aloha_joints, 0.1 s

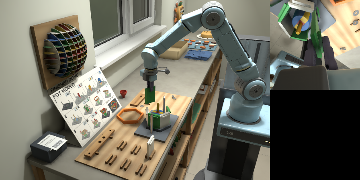R joints 62 29 -17 105 -4 56 -66, 191 -467 223, 0 1 -100, -55 -84 0, 14. Torso joints 535. Base. Camera 1232 -65 784, -80 -38 -45, -42 91 -2
[1.073, 0.501, -0.302, 1.836, -0.071, 0.980, -1.148, 0.19, 0.535, 0.000, 0.000, 0.000]

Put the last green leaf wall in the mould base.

[1.109, 0.574, -0.269, 1.891, -0.001, 0.827, -1.180, 0.00, 0.535, 0.000, 0.000, 0.000]
